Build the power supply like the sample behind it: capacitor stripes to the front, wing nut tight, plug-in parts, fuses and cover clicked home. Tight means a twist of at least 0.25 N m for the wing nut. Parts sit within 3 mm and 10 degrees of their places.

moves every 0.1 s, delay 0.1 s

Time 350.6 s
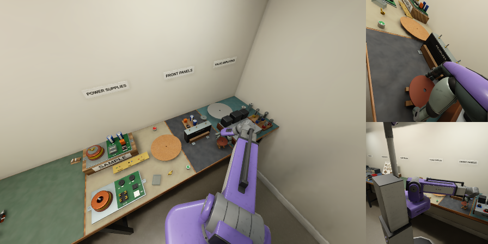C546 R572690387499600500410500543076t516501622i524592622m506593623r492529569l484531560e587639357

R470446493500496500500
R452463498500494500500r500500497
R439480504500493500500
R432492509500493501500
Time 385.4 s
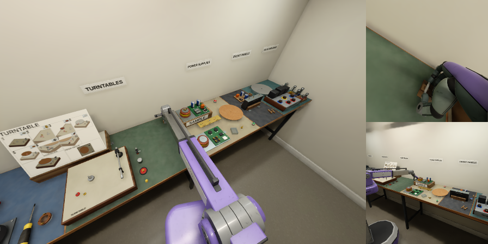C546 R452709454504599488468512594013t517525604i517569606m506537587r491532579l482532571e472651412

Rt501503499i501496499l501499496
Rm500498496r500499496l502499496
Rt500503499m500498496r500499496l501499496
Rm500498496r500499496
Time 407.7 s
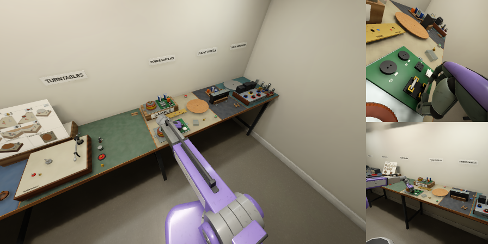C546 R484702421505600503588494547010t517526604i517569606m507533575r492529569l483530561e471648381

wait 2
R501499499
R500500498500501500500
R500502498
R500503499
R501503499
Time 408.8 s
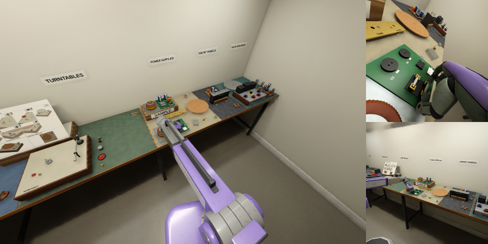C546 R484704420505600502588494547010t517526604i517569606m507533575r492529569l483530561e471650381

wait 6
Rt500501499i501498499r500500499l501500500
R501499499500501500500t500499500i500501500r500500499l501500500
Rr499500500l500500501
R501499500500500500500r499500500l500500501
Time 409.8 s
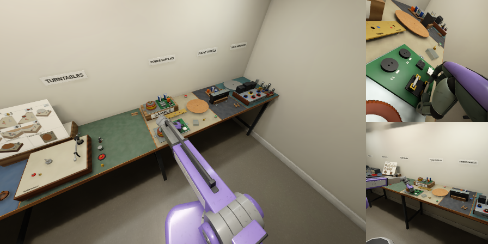C546 R484704420505600502588494546010t517526604i518570606m507533575r492529568l483530561e470650381

R501498500t500498500i500501500r499500500l500500501
R501496499i500502500r500500499l501500500
R501492499t499496501i499504500l501500500
R501490499m500501505r500501503l501501502
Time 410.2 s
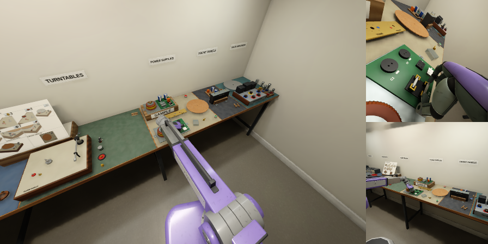C546 R484703420505600502588494546013t517524604i517571606m507533575r491529569l482530561e470650381

R502492499m500502508r500502504l501500504
Rt500499500m500502508r500502505l501500505
Rm499502506r500501503l500500505
Rm499502504r500501503l500501502
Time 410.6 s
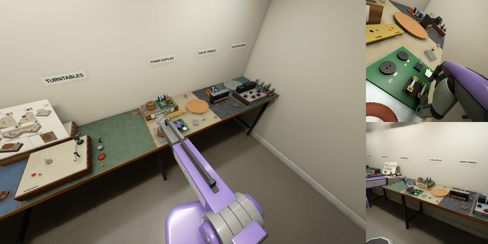C546 R484701420505600502588494546018t516521605i517574606m507535582r492531573l483530565e471647381

Rl500501502
Rm500501502r500500502l500501502
R501499500500500501500t500501500i500498500r500500502l500502504
R501499501500499502500t501505499i501494499
R502499501499498503500t501508499i501491499
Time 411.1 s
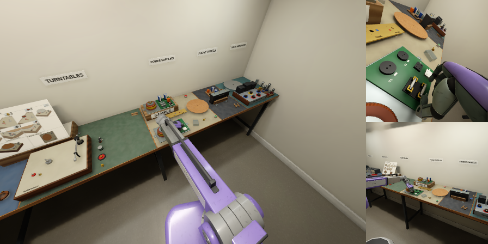C546 R484701420505600502588495546019t516521605i517574606m506536586r492532577l482531568e471647381

Rt501511500i502489499
Rt500502500i500497499r500499500
Rt501509496i502490495m500499497r500499497l501499498
Rt500496500i500498500m500500501r500499500l500500501
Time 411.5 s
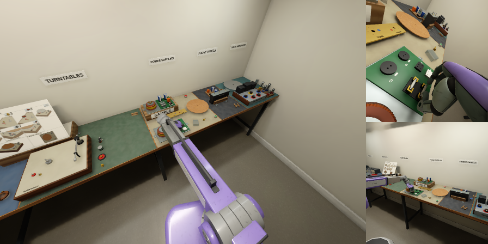C546 R484701421502600501588497548005t517531604i518564605m506536586r492532578l482533570e472647381

R501501500t500499500m500500501l500500501
R501504500t500500502
R501505499i500500501
R501505499t500503499i500498499
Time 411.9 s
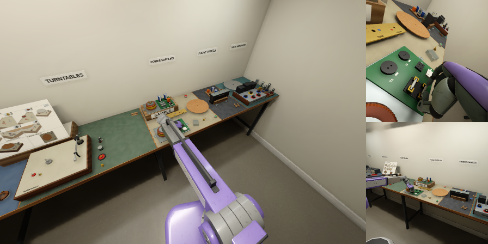C546 R484702421502600501588497548004t518530604i518562604m506536587r492531578l482532570e472647381

R501505499t501511494i502488493m500499497r500500497l501500498
R501506499t500501500i500501500m500501500r499500500l501500500
R501507499
R501506500t499495504m500501502r500500501
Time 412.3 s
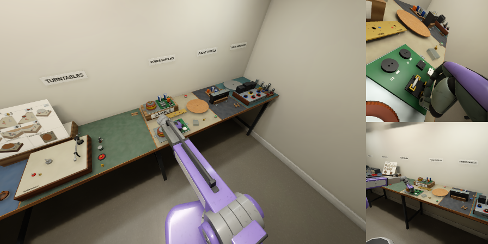C546 R484704421502600502588497548000t518539600i520555601m506536585r492531577l482532569e472649381

R501508500t499495504i498507504
R501510500t499495504i498507505
R501511500t500494505i498507505
R501513500t500493506
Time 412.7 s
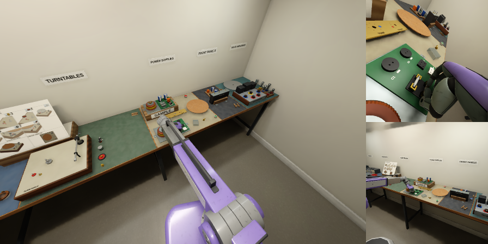C546 R484705421502600502588497548000t517537601i519559602m506537587r492531578l482532570e472650382

R501515500i498508506
R501501501500500500500t500492507i498509507
R501500500499500500500i497510507
R501502500t501492507i498510507
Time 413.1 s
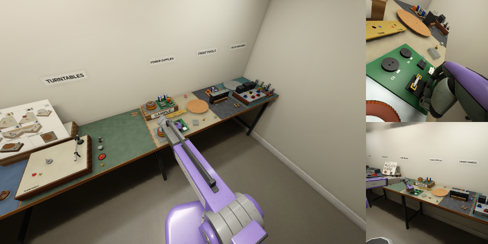C546 R484704421502600502588497548000t517536602i519559602m506537587r492531578l482532570e472650382

Rt500494504i498508504
hold
Rt500494504
Rt500494503i499506503
R501499499t501501499i501497499m500499498r500500498
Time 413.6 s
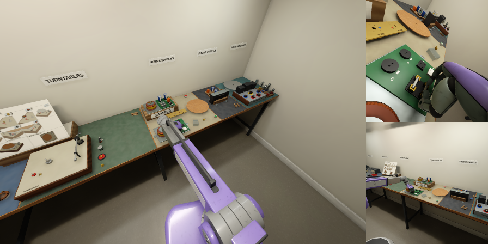C546 R484704421502600502588497548002t517533605i518563605m506537587r492531578l482532570e472649382

R501489499t501507496i502491495m500498496r500499496l501500497
R501475499t501512493i503486492m500498496l502499496
R501463499t499500500i499501500m500500501r500500501l500501501
R501462500m500501503
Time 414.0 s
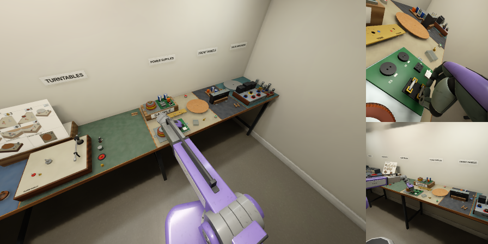C546 R484697421502600501588497548000t518540600i521553600m506535584r492530576l483531567e472645381

R501469500t499494503i498508504l500501502
R501480500l500500502
R501490499l500500501
hold
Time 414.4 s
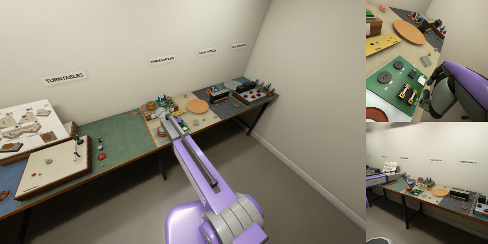C546 R484687421502600501588497548000t517534604i519561604m506536587r492531578l482532570e472635381

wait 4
R501500500
hold
hold
hold
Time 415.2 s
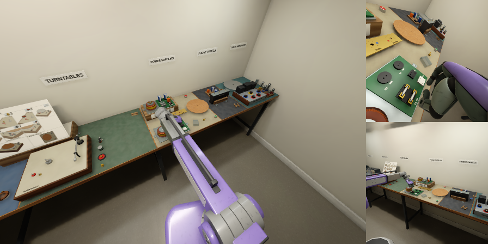C546 R484687421502600501588497548000t517534604i519561604m506536587r492531579l482532570e472635381

Rt500498502i499503503
Rt501491509i498512511
Rt501477516i497527515
Rt498463516i497536511
Rt498465510i499530504
Rt498476503
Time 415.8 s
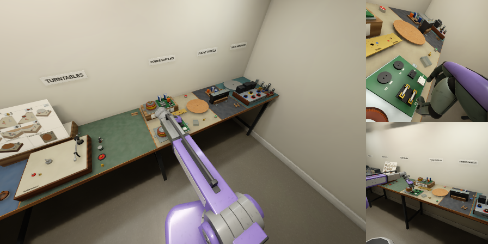C546 R484687421502600501588497548033t518514619i515586620m506536587r492531579l482532570e472635381

hold
Rt499497499
hold
R503492500t499503500i500497501
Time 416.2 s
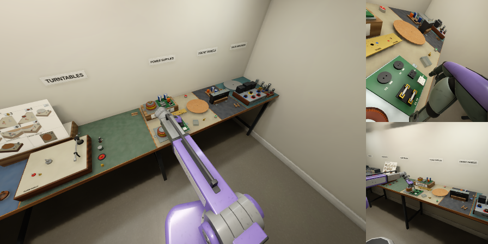C546 R484687421502600501588497548064t516490622i516603619m506536587r492531579l482532570e472635381

R506482502t500507500i500494502
R518477508500494500500t500510500i500491502
R534480516500485501500t500511500i500490502
R545486520500475501500t500511500i500490502
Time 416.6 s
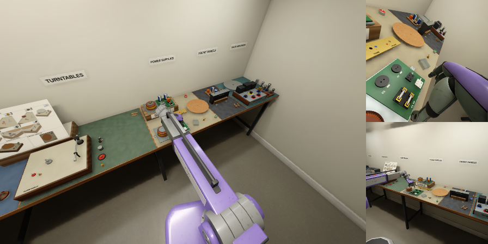C546 R487681422502600501586497550055t515497622i516597620m506536587r492531579l482532570e475630382

R547491521500468501500t500511500i500495501
R545495520500465500500t500510500i500495501
R544498520500464500500t500508500i500494501
R544500521500463501500t500506500i500491501
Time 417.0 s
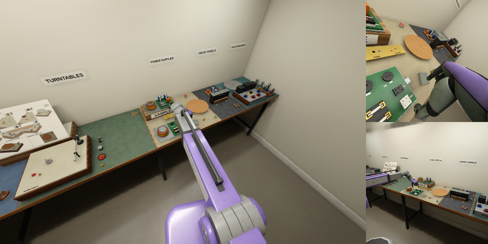C546 R504677431501600501560499580038t515510622i516588622m506536587r492531579l482532570e498626382

R544500521501462501500t500505500i500490500
R544499521501463501500t499504500i499490500
R544499521501463500500t499505500i499495500
R544501521501463500500t500505500i500496500
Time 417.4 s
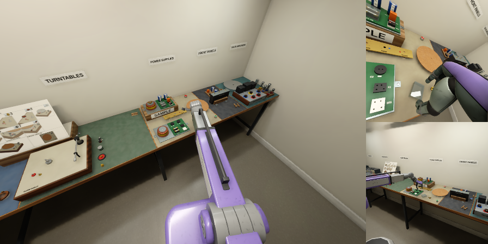C546 R521678439500600500512500599025t515517622i516577623m506536587r492531579l482532570e524626386

R544504521500463501500t501501499i501494499m500500499r500500499
R542509520500463501500t502519495i503474495m500499497r500499497l501500498
R540514519500463500500t500497500i499499500m500501500r500500499l500500501
R536524517500466500500t500498501m500500501l500500501
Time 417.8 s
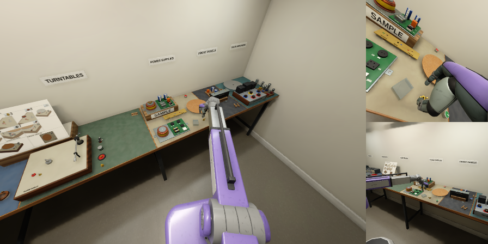C546 R538680448499600499462500592014t515523621i516567622m506536586r492531578l482532570e550628399

R529533514500470500500t500499501i499507501
R519536508500479500500t500500501i500506501
R509531503500489500500
R502520500
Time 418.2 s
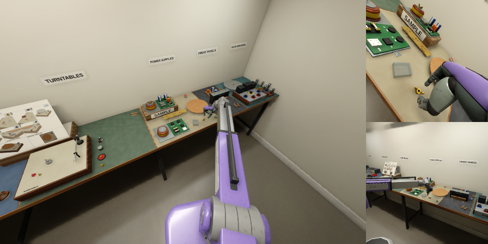C546 R550692454500600499428500569013t516525621i515568623m506536587r492531578l482532570e567638413

R500508499
hold
hold
hold
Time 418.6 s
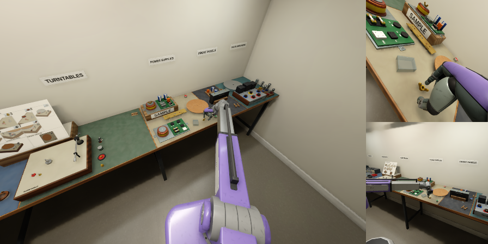C546 R550697454500600499426500567016t515523622i515573623m506536587r492531578l482532570e569643414

hold
hold
R500498499
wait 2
R499500500
R497504504501501500500
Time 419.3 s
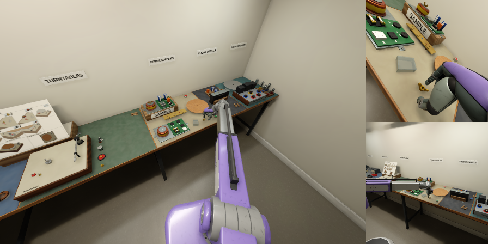C546 R550697454500600499426500567016t515523622i515573623m506536587r492531578l482532570e568643414

R495509508500503500500
R493515511500505500500
R493518512500506500500
R495518507
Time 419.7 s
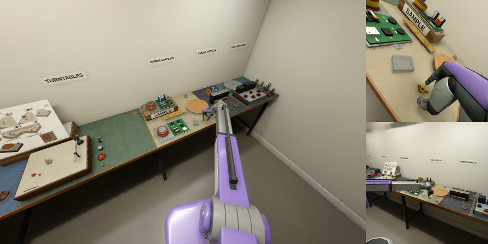C546 R548702458500600499429500570016t515523622i515573623m506536587r492531578l482532570e566646416

R498514503
R500507500
R500501499
hold
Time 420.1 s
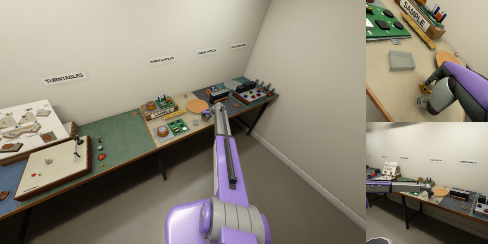C546 R547707459500600499431500572016t515523622i515573623m506536587r492531578l482532570e565652418

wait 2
R500499499500502500500t500505500i500492499
R500500499500504500500t500506500i501490499
Rt500506500
Rt500506500i500498500
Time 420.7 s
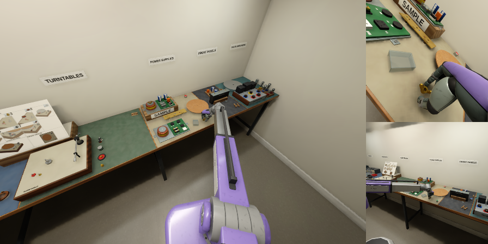C546 R547707459500600499432500574011t515525622i515567623m506536587r492531578l482532570e564652417

Rt500506499i499500500
R500500500t500507499i499500500
Rt500507499i500497499
Ri500495499
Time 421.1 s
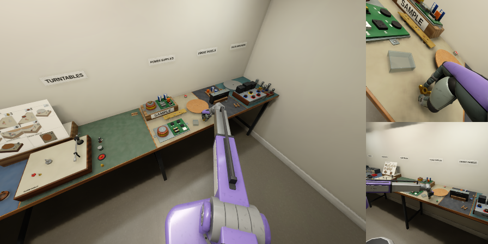C546 R547707459500600499433501574005t515530622i515564622m506536587r492531578l482532570e564652417

Rt500505500i500498500
Rt501500500i499506501
Rt501506498i500501500m500500499r500500499l501500499
Rt501515495i501491498m500498496r500499496l501499497
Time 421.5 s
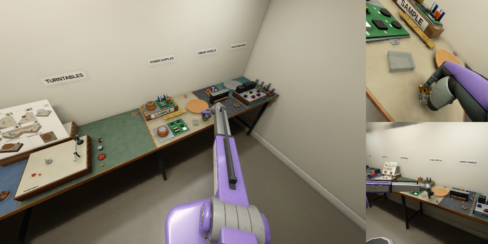C546 R547707459500600499433501574002t515533622i516563622m506536587r492531578l482532570e564652417

Rt502518494i503484497l502499496
Ri502486497m500498496r500499496l502499496
Rt501513495i502485496m500498496r500499496l502500496
Rm500498496r500499496l501499496
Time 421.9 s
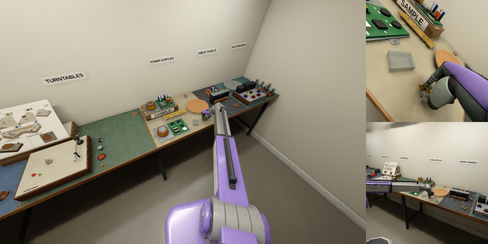C546 R547707459500600499433500574000t515537621i516562622m506534583r492530575l483531566e564652417

Rt502514495i502487497m500499496r500499496l501499496
R501493499m500499496r500499496l501499496
R501483499m500499496r500499496
R498469498500501500500m500499496r500499496l500500498
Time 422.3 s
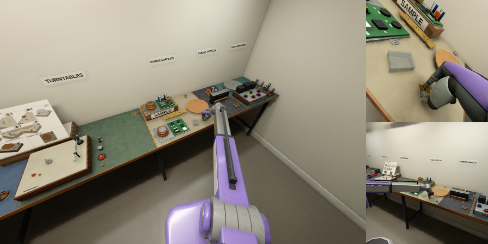C546 R547706459500600499433500574000t515537622i516562622m506533579r492529571l484530561e564651417

R495455497500502500500m500499496r500499496l500501498
R484450492500505500500
R468454486500507500500t502515494m500500497r500500497l500501499
R453466479500509500500
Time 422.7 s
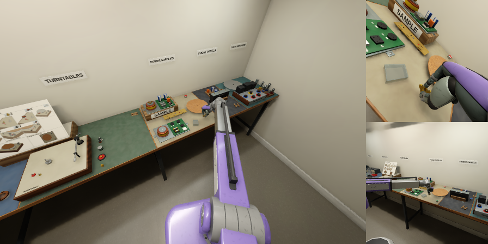C546 R545691458500600499436501577000t515536622i516562622m507532574r492528567l483530558e561638415

R445478476500510500500
R443489474500510500500m500501498r499501498l501500499
R441495474500510500500
R440498474500510500500
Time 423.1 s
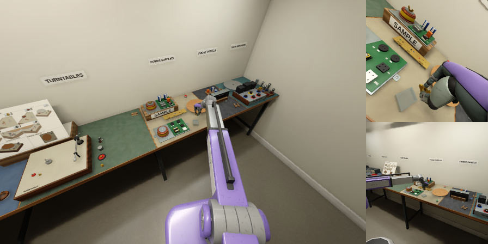C546 R524681449500600499446501584000t515536622i516562622m507532572r492528565l483531557e541629403

R440499474500510501500
R440499473500510501500
R441499473500510500500
R440499473500510500500
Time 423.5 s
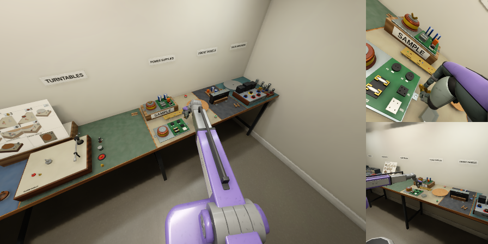C546 R500681439500600499459501591000t515536622i516562622m507533571r492529565l483531556e518629391

R440499473500510500500
R442499474500510501500
R442501474500510501500
R445505476500509501500
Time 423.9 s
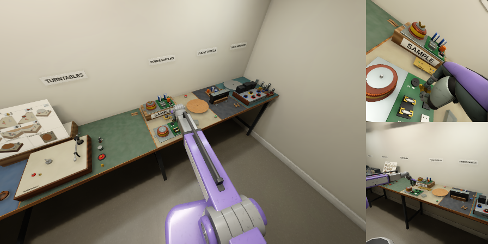C546 R475681428500600499472501596000t515536622i516562622m507533571r492529565l483531556e495629379

R450510478500506500500
R464514483500503500500
R480517490
R493514496
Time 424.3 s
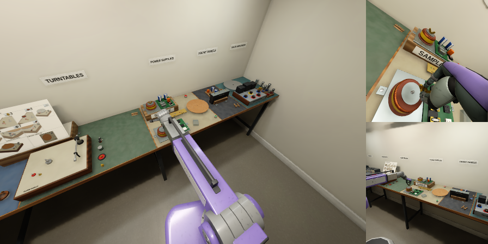C546 R455685420501600499482501598000t515536622i516562622m507533571r492529565l483531556e476632371

R500508499500500501500
hold
hold
hold
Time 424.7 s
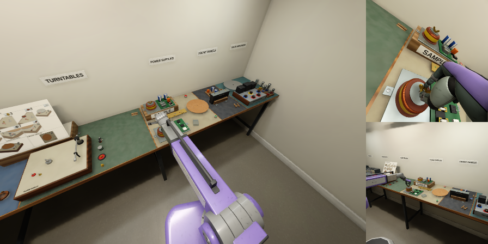C546 R453689419500600500482500598000t515536622i516562622m507533571r492529565l483531556e475636370

hold
hold
R502498500
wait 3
R501500499
hold
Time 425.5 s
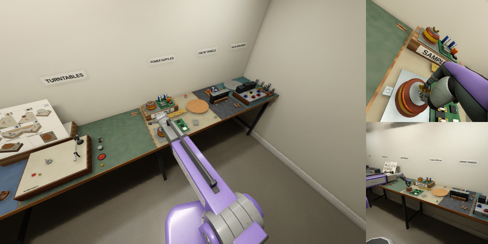C546 R454689419500600500482500598000t515536622i516562622m507533571r492529565l483531556e475635370

R501502499t503515494i501488497m500500499r500500498l500500501
R501503500
R501504500
R501503499
